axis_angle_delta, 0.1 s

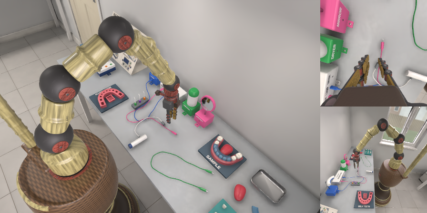R 565 -146 74, 2 -4 -100, -99 -14 -1, 30. Base. Camera -62 -552 1066, 51 39 -77, 63 -78 2

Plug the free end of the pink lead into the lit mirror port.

position: -2.2 -3.1 -0.4; rotation: -0.06 0.02 -1.00 7.5
base: 0.0 0.0 0.0
